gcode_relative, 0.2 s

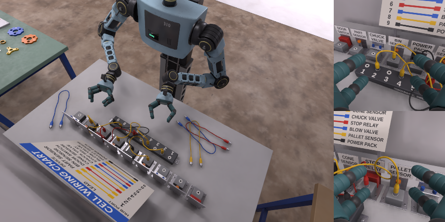R 508 -135 148, 96 26 -13, 27 -96 8, 59, tips 19 -38 122, 19 37 121, -19 37 121, -19 -37 121. L 428 204 183, 88 31 -35, 33 -94 0, 64, tips 19 40 123, 19 -40 123, -19 -40 124, -19 40 124. Base. Camera 807 419 930, -49 -24 -84, -52 85 6

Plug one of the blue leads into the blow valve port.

T1 G91 G1 X-2.3 Y-24.4 Z2.1 A-5.4 B0.1 C9.2 S63.5
T2 G91 G1 X0.0 Y0.0 Z0.0 A0.0 B0.0 C0.0 S63.7
